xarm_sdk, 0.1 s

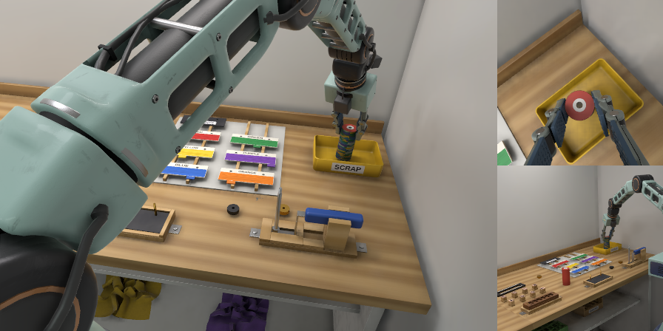R 756 -322 100, 44 -20 -88, -41 -91 0, 39. Base. Camera -67 -170 541, 81 10 -58, 15 -99 4
arm.set_servo_cartesian([755.8, -322.2, 100.4, -179.9, -28.8, -24.3])
arm.set_gripper_position(240)
base.move(0.0, 0.0, 0.0)

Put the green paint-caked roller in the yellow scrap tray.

arm.set_servo_cartesian([754.7, -322.2, 92.1, -179.9, -28.8, -24.3])
arm.set_gripper_position(175)
base.move(0.0, 0.1, 0.0)
